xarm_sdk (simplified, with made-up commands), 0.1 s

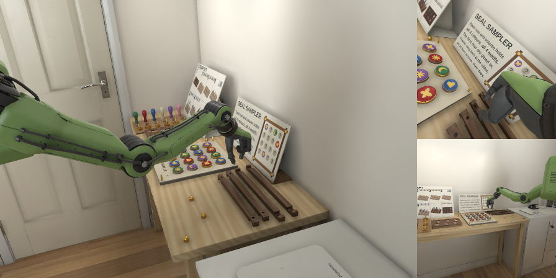R 718 -63 73, -1 1 -100, 98 20 -1, 14, tips 15 26 124, 15 67 125, 6 44 75, -10 40 66. Base. Camera 116 -840 561, 49 78 -39, 83 -56 -7
arm.set_servo_cartesian([718.2, -63.2, 72.7, -179.7, -0.6, 101.5])
arm.set_gripper_position(126)
arm.move_thumb(15.1, 26.1, 124.3)
arm.move_index(15.4, 67.1, 125.0)
arm.move_middle(6.2, 43.6, 74.6)
arm.move_ring(-9.8, 40.3, 66.3)
base.move(0.0, 0.0, 0.0)

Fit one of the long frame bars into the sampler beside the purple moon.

arm.set_servo_cartesian([721.5, -88.5, 71.6, -180.0, -2.4, 95.4])
arm.set_gripper_position(128)
arm.move_thumb(15.0, 25.9, 124.0)
arm.move_index(15.3, 67.4, 125.0)
arm.move_middle(6.2, 43.6, 74.7)
arm.move_ring(-10.3, 40.3, 66.2)
base.move(0.3, 0.0, 0.0)
